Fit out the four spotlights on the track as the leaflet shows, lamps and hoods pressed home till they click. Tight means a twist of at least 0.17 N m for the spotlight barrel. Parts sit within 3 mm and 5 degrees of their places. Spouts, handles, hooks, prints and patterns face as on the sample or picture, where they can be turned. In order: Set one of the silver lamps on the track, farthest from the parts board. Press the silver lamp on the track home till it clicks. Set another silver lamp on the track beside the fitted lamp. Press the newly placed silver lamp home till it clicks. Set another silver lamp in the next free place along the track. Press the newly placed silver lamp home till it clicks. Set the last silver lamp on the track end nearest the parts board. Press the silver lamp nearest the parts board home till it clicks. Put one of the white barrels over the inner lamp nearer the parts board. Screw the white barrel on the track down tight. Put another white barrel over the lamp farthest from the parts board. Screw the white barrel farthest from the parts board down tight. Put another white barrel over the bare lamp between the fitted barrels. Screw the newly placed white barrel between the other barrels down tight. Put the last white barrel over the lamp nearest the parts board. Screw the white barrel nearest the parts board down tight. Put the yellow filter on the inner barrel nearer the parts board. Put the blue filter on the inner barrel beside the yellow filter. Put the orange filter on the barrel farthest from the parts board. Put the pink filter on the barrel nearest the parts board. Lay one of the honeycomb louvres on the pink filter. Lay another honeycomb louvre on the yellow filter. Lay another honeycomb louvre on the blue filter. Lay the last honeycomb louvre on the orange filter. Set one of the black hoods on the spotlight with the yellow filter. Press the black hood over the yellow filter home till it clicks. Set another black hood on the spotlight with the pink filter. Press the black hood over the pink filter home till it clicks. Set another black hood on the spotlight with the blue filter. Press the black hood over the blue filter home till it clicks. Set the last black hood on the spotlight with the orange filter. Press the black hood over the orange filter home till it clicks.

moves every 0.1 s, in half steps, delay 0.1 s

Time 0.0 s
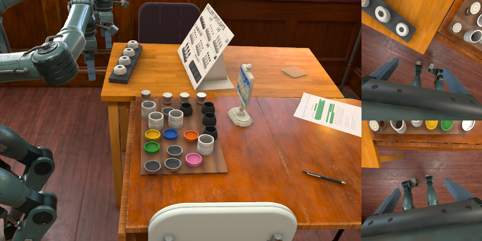C536 R436648519499600500532500405110e435602444 L435653595499600500532500405110e371608632

hold
R503498488
R509494471500500498500
R519486444
R528480419
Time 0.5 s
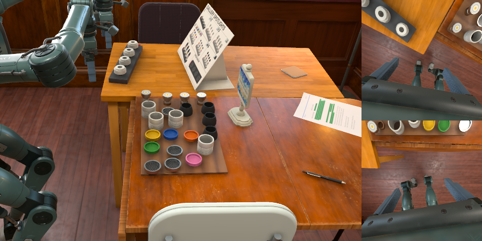C536 R438646513500600500532500405110e434603439 L435653595499600500532500405110e371608632

R533476400
R534474392
R534474390500500500500e454508414
R535476388e450508420
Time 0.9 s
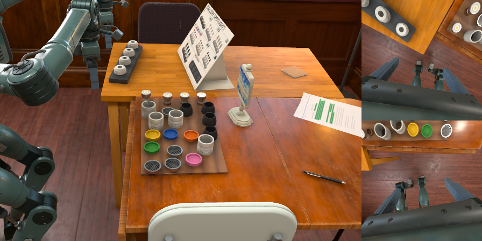C536 R445641491500600500532500405110e426605420 L435653595499600500532500405110e371608632

R534476392
R534476398
R528480415
R520484438
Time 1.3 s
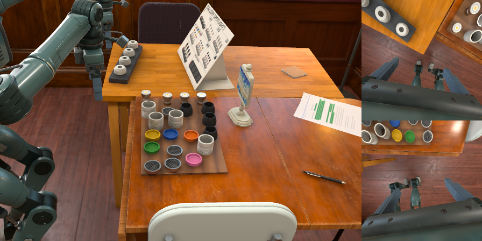C536 R451636470500600500532500405110e417607408 L435653595499600500532500405110e371608632

R511490465
R505496485
R502500498
hold
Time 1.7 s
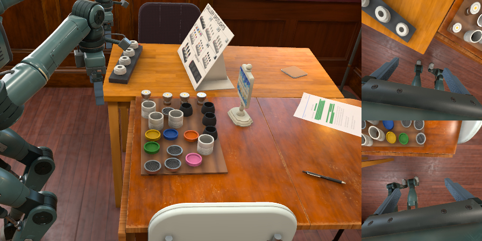C536 R453635465500600500532500405110e415608406 L435653595499600500532500405110e371608632

hold
hold
B501500499
B506499491
B514498478
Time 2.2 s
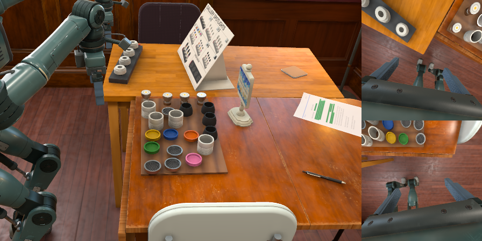C536 R453635465500600500531500405110e415608406 L436653594499600500531500405110e373608632

B524496462
B532494449
B539491438
B544490430
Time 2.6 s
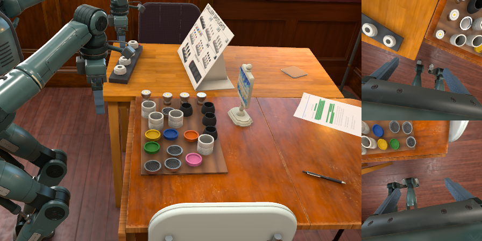C536 R458635450500600500518500402110e412608397 L459653580499600500518500402110e402608626

B547490425
B547490424
B546490427
B543490432
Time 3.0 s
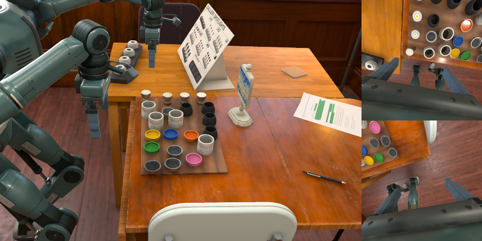C536 R461635425500600500496500400110e405608384 L491653553499600500496500400110e445608610

B537492441
B529494453
B520496466
B511498482
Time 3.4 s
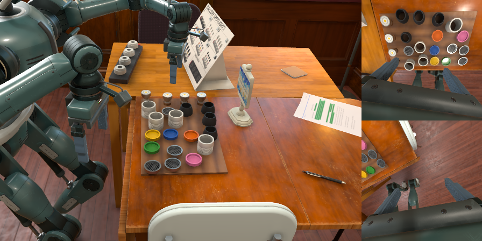C536 R461635408500600500481500402110e399608376 L509653530499600500482500402110e471608593

hold
hold
hold
hold
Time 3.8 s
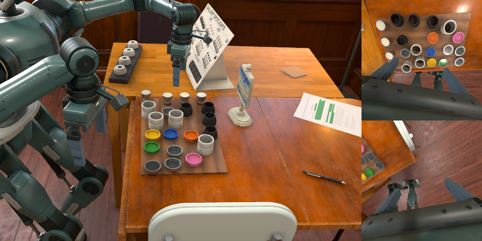C536 R460635408500600500481500402110e399608375 L509653529499600500481500402110e472608592

hold
L507510513500500500460
L515520527500500498460
L527536548500500498460
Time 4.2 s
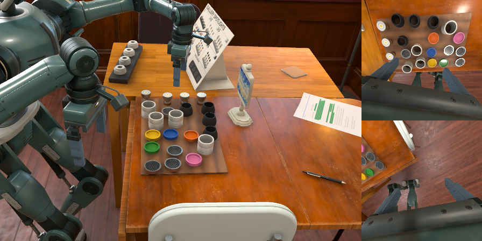C536 R461635407500600500481500402110e399608375 L511655531500600500481500402100e472609594

L536548563500500500460
L541558572500500500462
L543560576
L546560578
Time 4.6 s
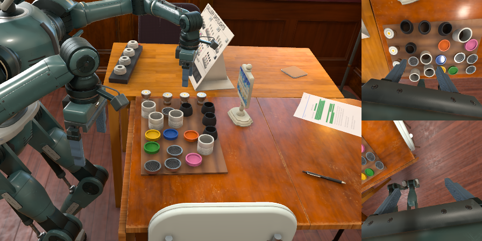C536 R461635407500600500481500402110e399608375 L519666545500600500481500402064e469615601

L544560578e486520523
L544560578e490518517
L544558578e495520511
L541558574
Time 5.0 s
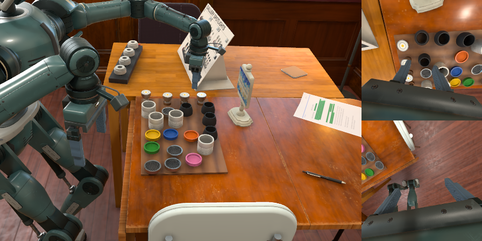C536 R461635407500600500480500402110e399608375 L528679562500600500481499402053e467620604

L539552567
L529542551502500500500
L520526536
L510512517
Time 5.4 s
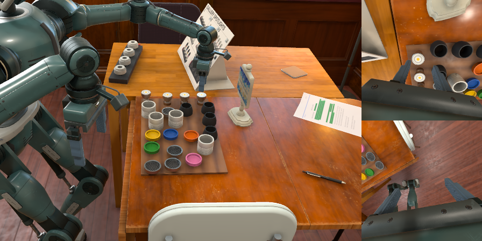C536 R461635407500600500481500402110e399608375 L534688573499600500481500402053e467624604

hold
hold
hold
L496514500
L492530501
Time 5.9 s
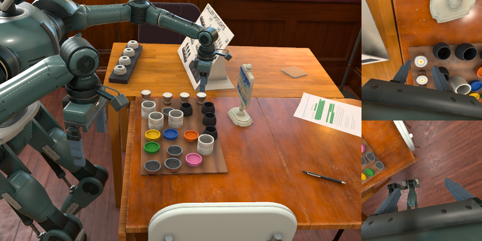C536 R461635407500600500480500402110e399608375 L535688574500600500481500402053e467624604

L490546503
L492550501
L494548501
L498538500
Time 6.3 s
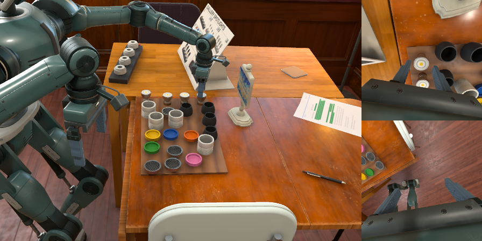C536 R461635407500600500481500402110e399608375 L533698574500600500481500402053e467629604

L500522500
hold
hold
hold
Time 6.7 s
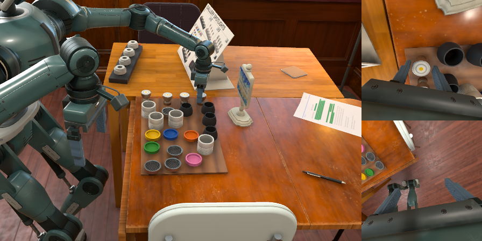C536 R461635407500600500481500402110e399608375 L533702574500600500481500402053e467630604

hold
L500500500500500498460
L500500500500500498460
L500500500500500500460
L500500500500500500460
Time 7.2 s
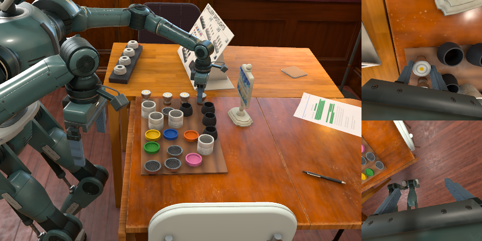C536 R461635407500600500481500402110e399608375 L533702574500600500481500402038e467630604

L500500500500500500490
L500500500500500500490
L500496500500500500490
L500482500
L500462502e499478506
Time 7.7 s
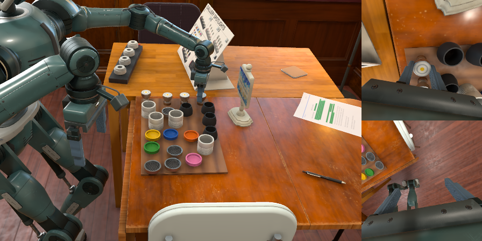C536 R461635407500600500481500402110e399608375 L533700574501600500481500402038e466629604

L498438504e497468510
L493424511e490466519
L475438537e472472541
L458458566
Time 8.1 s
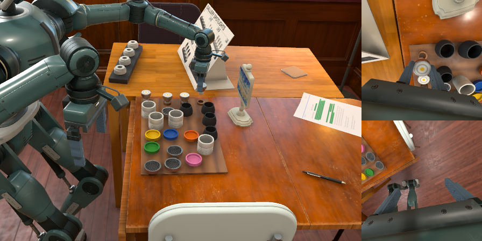C536 R461635407500600500480500402110e399608375 L531687577501600500481501402038e464623609

L444480586
L441490592
L439498594
L439500594
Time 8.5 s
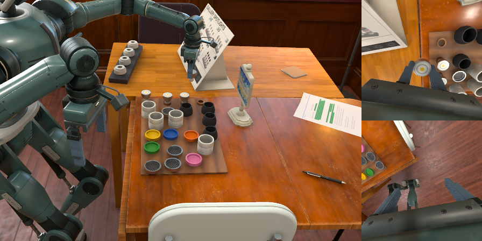C536 R461635407500600500481500402110e399608375 L519684596501600500481500402038e449622623

L439498596
L437498596
L437498596
L437498596
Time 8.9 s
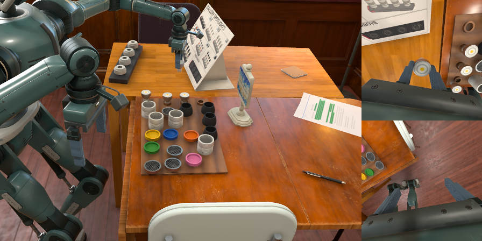C536 R461635407500600500481500402110e399608375 L506684616501600500481500402038e433622633

L439498594
L439498594
L439498594
L439498596
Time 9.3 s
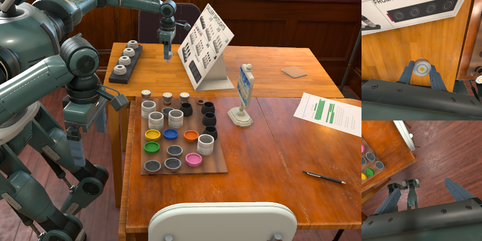C536 R461635407500600500481500402110e399608375 L493684636501600500481500402038e418621638

L439498594
L437498596
L437498596
L439498596500500502500
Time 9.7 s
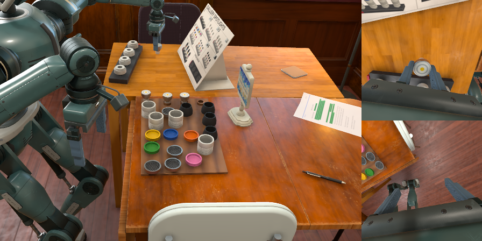C536 R461635407500600500480500402110e399608375 L480683656501600499481500402038e407620639

L439498596e468502503
L437500594e474504502
L437498596e480502502
L437498594e492500501
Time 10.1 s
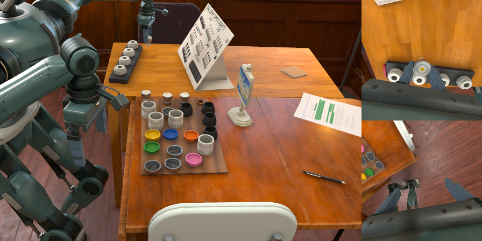C536 R461635407500600500481500402110e399608375 L466683676501600499481499402038e402621639

L441498592502500502500e502500500
L446498584e510502499
L458498564
L472500543
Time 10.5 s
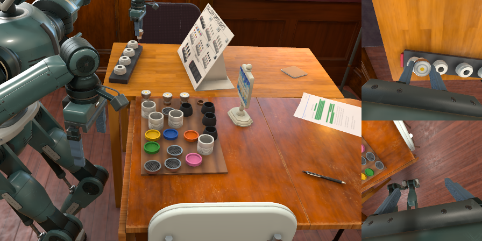C536 R461635407500600500480500402110e399608375 L455683693501600499481499402038e404621639

L486500521
L495500509
hold
hold
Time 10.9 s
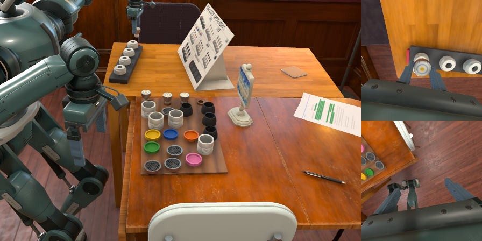C536 R461635407500600500480500402110e399608375 L453683696500600500481500402038e405621639

L494502499
L484506498
L476512498
L478516500
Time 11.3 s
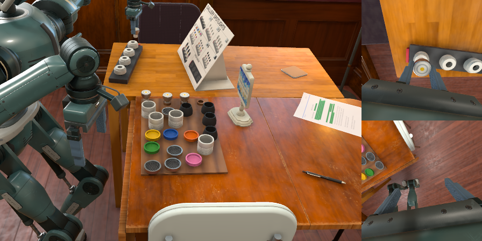C536 R461635407500600500481500402110e399608375 L450684695500600500481500402038e402621639

L484518500
L490518501
L496518500
L500518500
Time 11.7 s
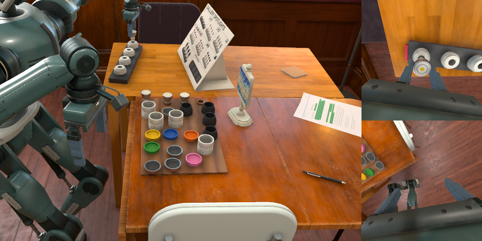C536 R461635407500600500481500402110e399608375 L448688695500600500481500402038e400621639

L500518500
L500518500502500500500
L500518500
L500514502
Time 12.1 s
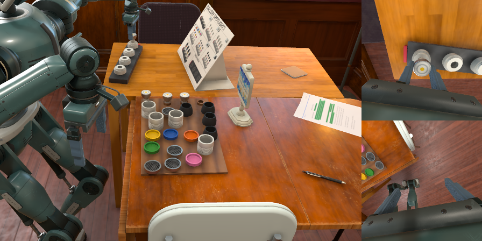C536 R461635407500600500481500402110e399608375 L448692695500600500481501402038e401622639

L500508502
hold
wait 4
L498502500
hold
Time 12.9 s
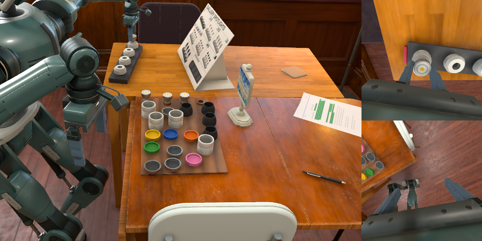C536 R461635407500600500480500402110e399608375 L448693696500600500481500402038e401622639

hold
hold
L500498500500500500510
L500494500
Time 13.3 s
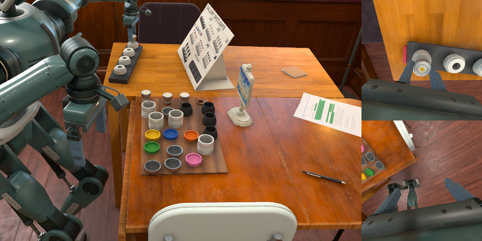C536 R461635407500600500480500402110e399608375 L448693696500600500481500402043e401622639

L500478500
L500466500
L502468498
L502482498500500500475
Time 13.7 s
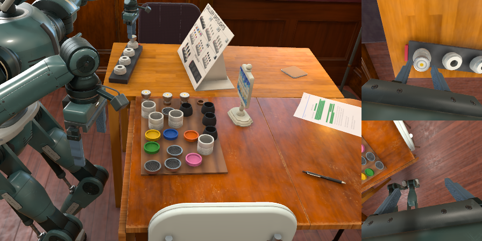C536 R461635407500600500481500402110e399608375 L448687695501600500481500402048e400621639

L502494500
L500500500
L500504500
L500508500
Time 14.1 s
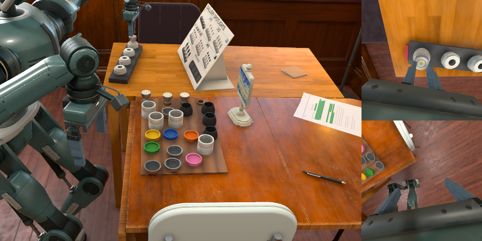C536 R461635407500600500481500402110e399608375 L448687695500600500481501402023e399621639

L500512500
L502512500
L500508500
hold
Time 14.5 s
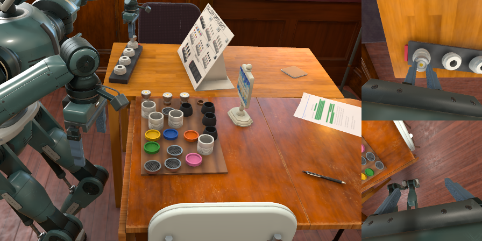C536 R461635407500600500481500402110e399608375 L448689695500600500481500402023e400621639

hold
hold
L500504500
L500506500
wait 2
L500516500
L500526500
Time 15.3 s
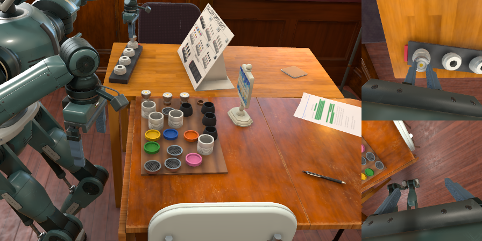C536 R461635407500600500481500402110e399608375 L448689695501600500481501402023e400621639

L500532502
L500538502
L500540502
L500538502
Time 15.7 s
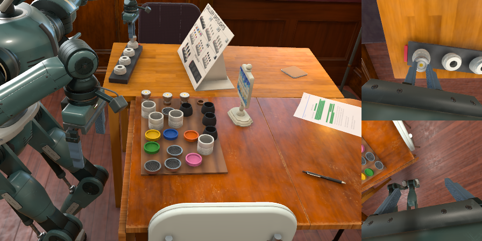C536 R460636406500600500481500402110e399608375 L448689695501600501481501402023e401621639

L500524502
L500510502
L500508502
L500506500
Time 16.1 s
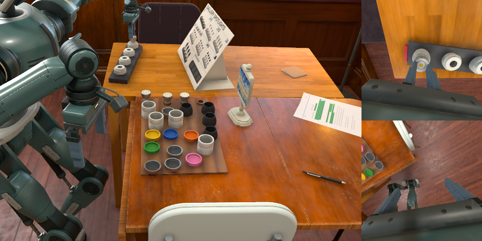C536 R460636407500600500481500402110e399608375 L448689695500600500481500402023e400621639

hold
hold
L502490500
L505474491500500500530
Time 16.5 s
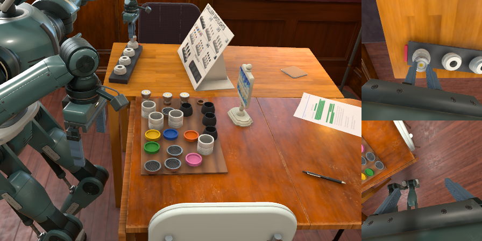C536 R461635407500600500480500402110e399608375 L448689695501600500481500402023e400621639

L519466466500498500500
L534470436500496500500e472498499
L546486417500496500500e476500500
L551500407500496500500e486500499
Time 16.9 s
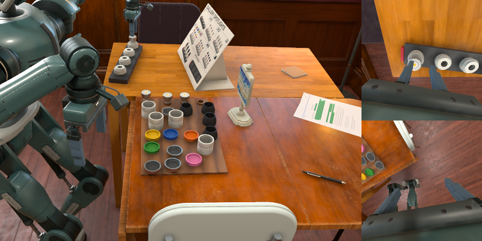C536 R461635407500600500480500402110e399608375 L453683686500600500482501402049e395620639

L553506403498496500500e496498500
L555508402498496500500e506502501
L555508402498494498500
L555510402
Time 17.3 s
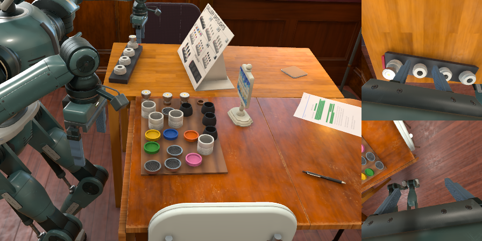C536 R461635407500600500480500402110e399608375 L464684666500600500485500401053e396620639

L553510403500496500500
L553510403500496500500
L553510401498494500500
L553510401498494500500
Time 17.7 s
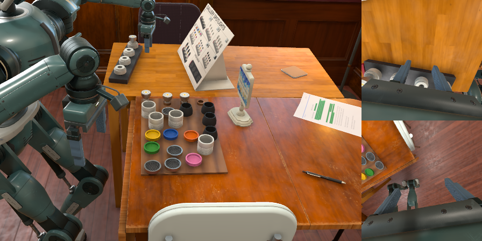C536 R461635407500600500480500402110e399608375 L475686646500600501489501401053e403620639

L555510402
L555508404498496498500
L553508403498494498500
L553510401
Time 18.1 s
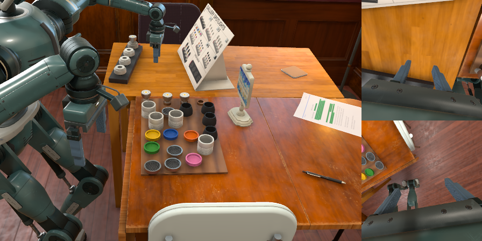C536 R461635407500600500481500402110e399608375 L487688626500600500493500400053e416621638

L553510403500496500500
L553510405500494500500
L553510403
L553510403498496500500e581502466
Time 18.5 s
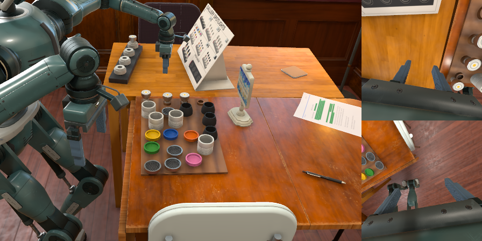C536 R461635407500600500481500402110e399608375 L498690605500600501496501400053e433623633

L553508403498496500500e579498460
L553506405500494498500
L549508407
L546508415500496500500
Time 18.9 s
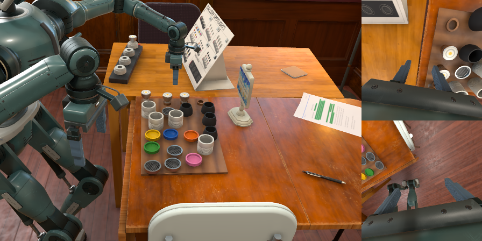C536 R461635407500600500480500402110e399608375 L509692585500600500500500400053e449623623

L536508434
L524504456
L512502479500498498500
hold
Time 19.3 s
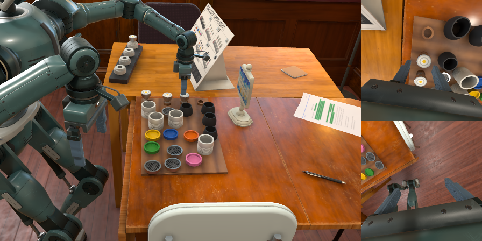C536 R461635407500600500481500402110e399608375 L516693573500600501501501400053e457624616

hold
hold
hold
L498516502498500500500
L496534502
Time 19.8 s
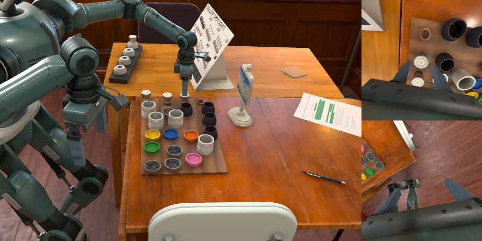C536 R461635407500600500481500402110e399608375 L516693572500600500502500400053e457625616

L496544502
L498540500
L498524500
L500508500
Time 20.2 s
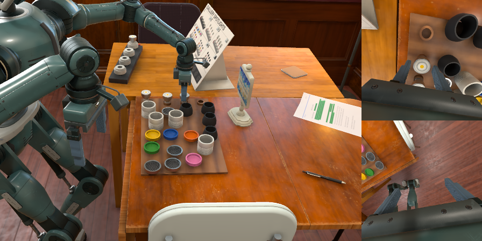C536 R461635407500600500481500402110e399608375 L515701573500600500502500400053e457628616

hold
hold
L500500500500500500460
L500500500500500500460
L500500500500500500460
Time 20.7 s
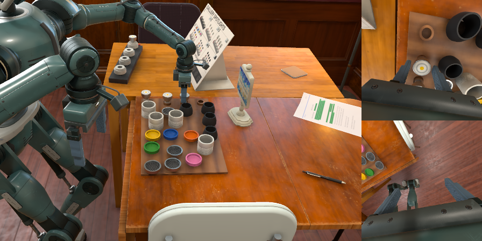C536 R461635407500600500481500402110e399608375 L515702573500600500502500400045e457628616

L500500500500500500460
hold
hold
L500490500
L500474500500500502500
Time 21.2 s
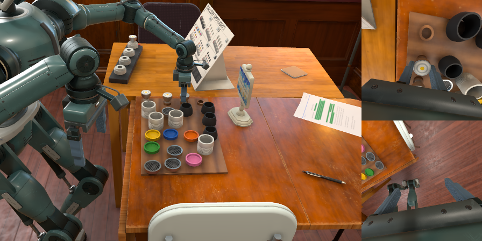C536 R461635407500600500480500402110e399608375 L515702573500600500502500400038e457628616

L500450502e498478504
L498430504e491470511
L486428521e476472524
L469446549
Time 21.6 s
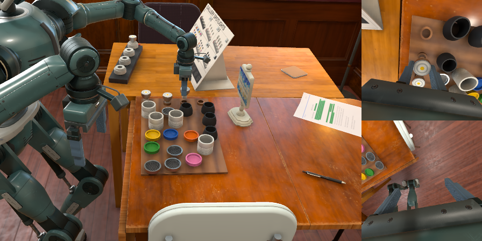C536 R461635407500600500481500402110e399608375 L515690573500600500502500400038e455623618

L455468573
L446486588
L441496594
L439500596
